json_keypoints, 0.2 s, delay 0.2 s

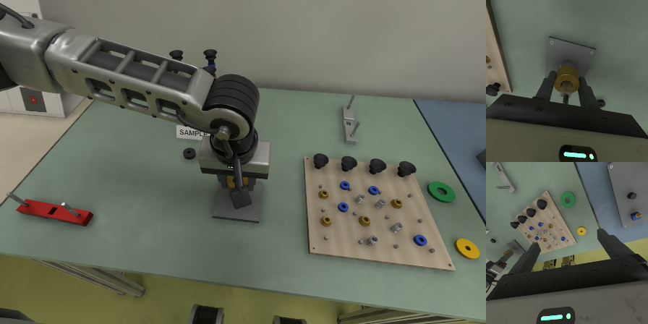R 375 -439 1008, 7 28 -96, -28 -92 -29, 110. L 361 49 872, 14 0 -99, 0 100 0, 42. Base. Camera 116 9 1248, 62 7 -78, 12 -99 0
{"right": {"points": [366.5, -472.4, 1122.8, 393.2, -379.5, 1026.5, 356.6, -498.6, 989.3]}, "left": {"points": [344.2, 48.8, 991.2, 361.0, 79.9, 872.4, 361.2, 17.6, 872.5]}, "base": [0.0, 0.0, 0.000]}

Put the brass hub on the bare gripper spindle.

{"right": {"points": [402.8, -444.6, 1126.4, 417.9, -358.1, 1021.9, 392.8, -483.0, 995.8]}, "left": {"points": [344.1, 48.9, 992.0, 360.9, 75.0, 873.2, 361.0, 22.6, 873.3]}, "base": [-0.1, 0.0, 0.000]}
